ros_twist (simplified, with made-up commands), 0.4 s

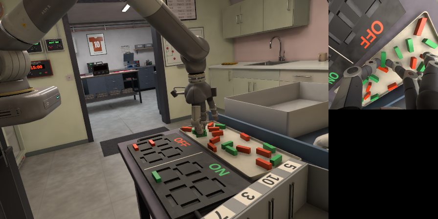R 671 -53 61, 2 2 -100, 61 79 3, 9, tips 0 -18 176, 30 109 169, 0 15 178, -30 110 168. Camera 398 -765 337, 19 95 -24, 97 -22 -11

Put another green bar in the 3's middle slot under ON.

twist: {linear: {x: -0.136, y: -0.171, z: 0.035}, angular: {x: 0.00, y: 0.00, z: -0.68}}
gripper: {position: 0.000}
thumb: {thumb_x: 0.000, thumb_y: 0.000, thumb_z: 0.000}
index: {index_x: 0.000, index_y: 0.000, index_z: 0.000}
middle: {middle_x: 0.000, middle_y: 0.003, middle_z: 0.001}
ring: {ring_x: 0.000, ring_y: 0.000, ring_z: 0.000}
